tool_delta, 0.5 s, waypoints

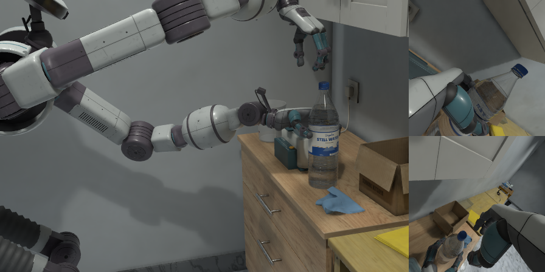R 292 306 1571, 1 100 2, 51 1 -86, 58, tips 21 19 153, 34 97 155, 9 97 155. L 332 522 1572, 42 21 -88, -90 0 -43, 86, tips 22 -5 153, 30 -111 155, 6 -111 155. Camera 699, -2 31 95, 100 6 0

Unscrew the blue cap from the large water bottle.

R529513516500498500501t500499500i500499500m500500500 L500500499500500500480t502466497i500522499m500512498
